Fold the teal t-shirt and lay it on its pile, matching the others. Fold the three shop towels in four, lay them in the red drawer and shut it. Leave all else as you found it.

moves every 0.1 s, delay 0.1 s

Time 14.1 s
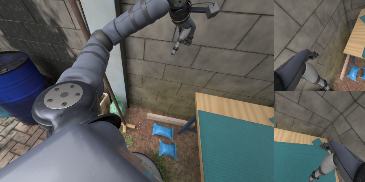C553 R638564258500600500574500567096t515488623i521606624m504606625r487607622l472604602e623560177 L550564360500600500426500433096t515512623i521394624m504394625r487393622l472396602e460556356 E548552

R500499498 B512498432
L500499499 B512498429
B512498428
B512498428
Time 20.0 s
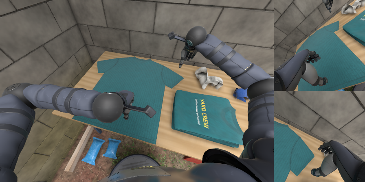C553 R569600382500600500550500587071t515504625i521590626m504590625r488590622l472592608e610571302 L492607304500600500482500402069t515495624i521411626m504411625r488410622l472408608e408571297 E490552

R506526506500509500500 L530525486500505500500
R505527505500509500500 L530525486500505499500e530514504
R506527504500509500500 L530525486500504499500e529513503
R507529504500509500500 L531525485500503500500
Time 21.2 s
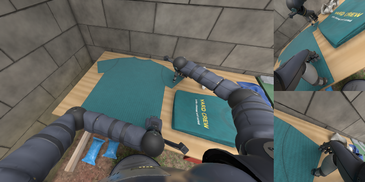C553 R575640387500600500573500568071t515504625i521590626m504590625r488590622l472592608e602585302 L523640290500600500473500404069t515495624i521411626m504411625r488410622l472408608e439601291 E490552

R500503500
hold
hold
R500500499
R500501499 L500501500
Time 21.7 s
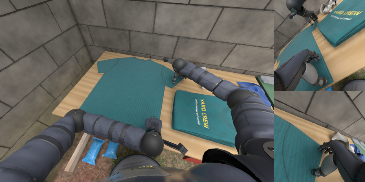C553 R575641387500600500573500568071t515504625i521590626m504590625r488590622l472592608e602586302 L523641290500600500472500404069t515495624i521411626m504411625r488410622l472408608e439603289 E490552

R500503500 L500503500
R500504500 L500504500
R499503500 L499504500
R500502500 L499503500
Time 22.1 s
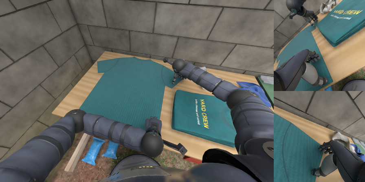C553 R575643387500600500573500568071t515504625i521590626m504590625r488590622l472592608e602587302 L523642290500600500472500404069t515495624i521411626m504411625r488410622l472408608e438603289 E490552

R500502500 L500502500
L500502500
R500501500i500501500m500499500r500498500l500498501
Rt500506500i500497500m500498500r500495500l500495501 L500500500
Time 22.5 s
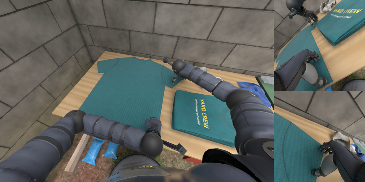C553 R575643387500600500573500568071t515504625i521590626m504590625r488590622l472592608e601587302 L523644290500600500472500404069t515495624i521411626m504411625r488410622l472408608e438603289 E490552

Rt501513500i500494500m500496500
Rt501516499i500492500m500495499
Rt500511499i500493500m500495500r500496500l500497500
Rt500509498i500492499m500492499r500492500l500493500
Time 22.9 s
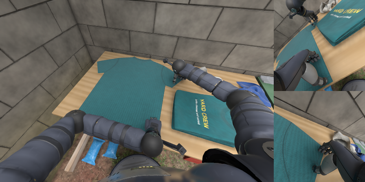C553 R575644387500600500573500568052t516517625i521583626m504585625r488585622l473586609e601587302 L523644290500600500472500404069t515495624i521411626m504411625r488410622l472408608e438603289 E490552

Rt500504499i500493499m500492500r500491500l500491500
Rt500501500m500493500r500491500l500492500
Rr500493500l500494500
Rt499498500i500499500m500497500r500495500l500495500
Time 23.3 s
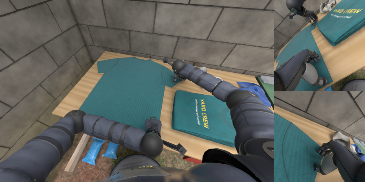C553 R575644387500600500573500568039t516522624i521576625m504576625r488574622l472576609e601587302 L523643290500600500472500404069t515495624i521411626m504411625r488410622l472408608e438603289 E490552

Ri500499500r500497500
Rt500498500r500498500l500498500
R500501500 L500501500
R500502500t500499501 L500502500
Rl500499500
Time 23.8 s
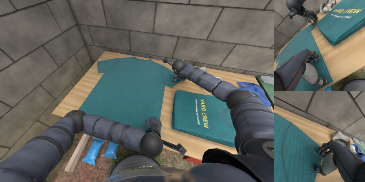C553 R575644387500600500573500568040t515520624i521575625m504574625r488570622l472572609e601587302 L523644290500600500472500404069t515495624i521411626m504411625r488410622l472408608e438603289 E490552

hold
Rm500499500r500499500 Lt500501500
Rl500499500
Lm501499500
Lt500499500m501500500r500501500l500501500
Rt500507499i500495500m500497500 Lt500495500i500504500m500505500r500505500l500505501
Rt501519496i500490499m500494499 L501501502l500506501
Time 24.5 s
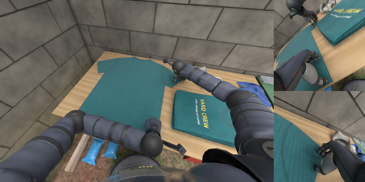C552 R575644387500600500573500568039t515520624i521575625m504573625r488569622l472571610e601587302 L523644290500600500472500404069t515495624i521411626m504411625r488410622l472409609e438604289 E490552

Rt503530491i500484497m500491498r500499500l500499500 L501501503t500495500i500504500m500505500r500505500l500506500
Rt503527490i500484496m500490498r500497500l500497500 L501501503t500495500i500505500m500505500r500505500l500505500
Rt502518493i499488497m500491499r500495500l500495500 L501501503t500495500i500505500m500505500r500505500l500504500
Ri499491498m500493499r500494500l500494500 L501501503t500495500i500505500m500505500r500505500l500505500
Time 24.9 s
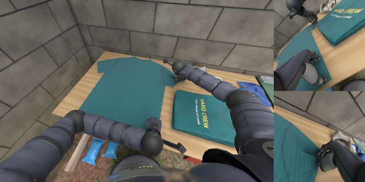C553 R575644387500600500573500568001t517546617i521560623m504564623r488568622l472569610e601587302 L523644291500600500472500404060t515491624i521416625m504416625r488416622l472417609e438603289 E490552

R500500500t501509496i499490497m500495499r500494500l500494500 L500501502t500495500i500505500m500505500r500505500l500505500
Rt501511496i500488497m500495499r500495500l500495500 L500501502i500505500m500505500r500505500l500504500
Rt501512495i500488496m500495499r500496500l500496500 L501501503t500496500i500505500m500505500r500505500l500505500
Rt501513495i500487496m500495499r500497500l501497500 L501501503t500496500i500505500m500505500r500505500l500505500
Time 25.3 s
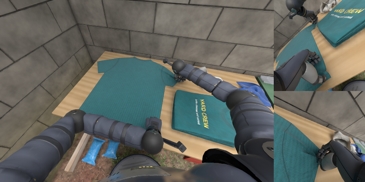C552 R575644387500600500573500568000t517547618i520560624m504558623r488560622l472562610e601587302 L524644292500600500472500404049t515486624i521422626m504422625r488423622l472423609e438603289 E490552

Rt501514494i499486495m500494499r500496500l501497500 L501501503t500495500i500505500m500505500r500505500l500505500
Ri499485495l500497500 L501501503t500495500i500506500m500505500r500505500l500505500
Rt501515492i499484494m501494498r500497500l500497500 L501502503t500495500i500506500m500505500r500505500l500505500
Rt502516492i500483494m501493498r500497500l500497500 L500502503t500495500i500506500m500505500r500505500l500505500
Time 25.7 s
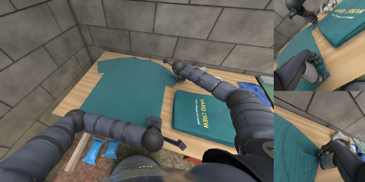C552 R575644387500600500573500568000t517548619i520559625m504556624r488556622l473558610e601587302 L524644294500600500472500404040t515482624i521427626m504427625r488429622l472429609e438603289 E490552

L500502502t500495500i500506500m500505500r500505500l500505500
L501502503t500495500i500506500m500505500r500505500l500505500
Rt501518491i499483493m500493497r500498500l500498500 L501502503t500494500i500507500m500505500r500505500l501506500
L501502503t501494500i500507500m500505500r500505500l501506500
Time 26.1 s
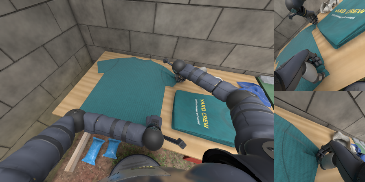C552 R575644387500600500573500568000t517547620i521558625m505554624r488553622l472555610e601587302 L524644295500600500472500404029t514478625i521434626m504433625r488436622l472435609e438603290 E490552

L500502502t501494500i500507499m500505500r500505500l500506500
Rt502519491i498483494m500493497 L500502502t500494500i500508499m500505500r500505500l500505500
Rr500499500l500499500 L501502503t500494500i500507499m500505500r500505500l500505500
R500502500i498483493m500492496 L501502503t500493500i500506500m500505500r500505500l500506500
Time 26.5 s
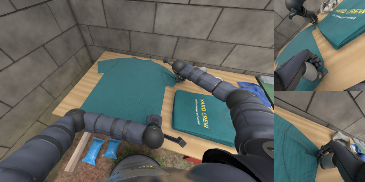C552 R575644387500600500573500568000t516548620i522557625m504554625r488551622l472553610e601587302 L525644296500600500472500404017t515472625i521441626m504439625r488442622l472443609e438602290 E490552

Rt503520489i498482492m501491496r500498500l500498500 L501502503t500492500i500506500m500505500r500505500l500506500
L501502503t500492499i500506499m500506499r500505500l500505500
L501502503t501491499i500507498m500506499r500505500
Lm500506500r500505500
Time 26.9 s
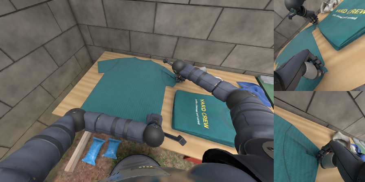C552 R575644387500600500573500568000t515548620i518556625m504554625r488550622l472552610e601587302 L525644297500600500472500404006t514467625i521448626m504444626r488448622l472450610e439602290 E490552

Lt501496499m500505500
Lm501507500
Lt501486496m501503498
Lt503473491i499510496m501506496
Lt504463484i498516493m501508495
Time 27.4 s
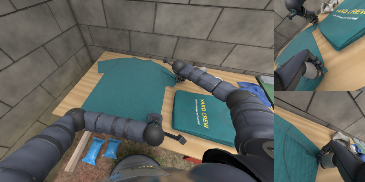C552 R575644387500600500573500568000t515548620i518556625m504553625r488549622l472551610e601587302 L525644298500600500472500404003t515468626i521449625m504449627r488453622l472451609e439602290 E490552

Lt505462482i498518491m501510494
Li497518491
hold
Lm500510495
R500501500
R500498500 L500500500
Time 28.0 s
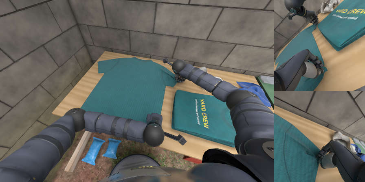C552 R575644387500600500573500568000t515548620i518556625m504553625r488549622l472551610e601587302 L525644298500600500472500404001t515464625i522448626m505447626r488453622l472451609e439602290 E490552

R500494500 L499497500e500496503
R499489501500499500500 L499494500
R497485501 L499492500
R497484500500499500500 L499491500
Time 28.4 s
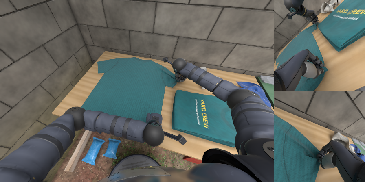C553 R575641387500600500573500568000t515549620i517556625m504553625r488549622l472551610e602586302 L525642298500600500472500404001t515464625i522448626m504447626r488453622l472451609e438601291 E490552

R496484501 L498491500
R496484501500498500500 L498492501
R495485501500497500500 L497493501
R494486502500497500500 L497493500
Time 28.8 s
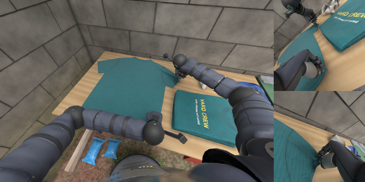C553 R573634387500600500571500570000t515549620i517556625m504553625r488549622l472551610e602584303 L524639298500600500472500404001t515464625i522448626m504447626r488453622l472451609e438600292 E490552

R493486502500497500500e498499502 L496493501
R493488502500497500500 L496494501
R494490502 L497495501
R495493501500499500500 L498496501
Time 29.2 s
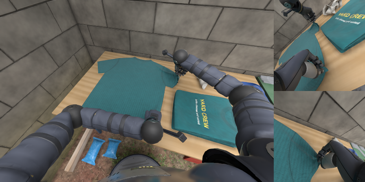C553 R571628388500600500568500573000t515549620i517556625m504553625r488549622l472551610e602583304 L523636298500600500472500404001t515464625i522448626m504447626r488453622l472451609e437599292 E490552

R496495500
R498497500500499500500 L499499499
hold
L500500500
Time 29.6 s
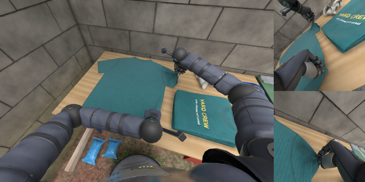C553 R569626388500600500567500574000t515549620i517556625m504553625r488549622l472551610e601582305 L522635299500600500472500404001t515464625i522448626m504447626r488453622l472451609e436598292 E490552

hold
hold
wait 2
R495495501500499500500 L498497500500500499500
R490489503501497500500 L495494501500500498500
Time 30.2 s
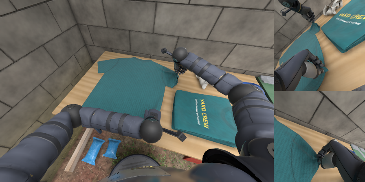C553 R569626389500600500567500574000t515549620i517556625m504553625r488549622l472551610e601582305 L522634299500600500472500404001t515464625i522448626m504447626r488453622l472451609e436598292 E490552

R484483504501494499500 L491491503499500497500
R479479505502492499500 L488490503499500497500
R476478506502492499500 L487490503499500497500
R476481507502493499500 L487491504499500497500e481494500
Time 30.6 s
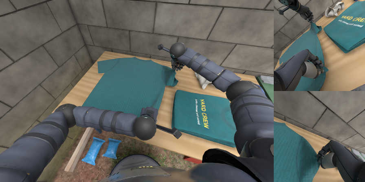C553 R561618391501600502560497580000t515549620i517556625m504553625r488549622l472551610e599580308 L518631300504600499472500404001t515464625i522448626m504447626r488453622l472451609e431597292 E490552

R476485507502492498500t504519490 L486492504499500496500
R474487507501492498500 L486494504499500496500
R473489507501491497500 L486496504499500496500
R471490508502491496500 L485496504498500496500
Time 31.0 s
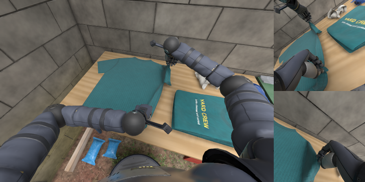C553 R550611394504600505549494587000t515549620i517556625m504553625r488549622l472551610e594577312 L512627301510599497472500404001t515464625i522448626m504447626r488453622l472451609e422596291 E490552

R470492508502491496500e483492511 L485497504498500495500
R470493508502491496500e484489511 L485497504499500495500
R470494508502491496500 L484498504499500495500
R469496508502490496500 L484498504498500495500
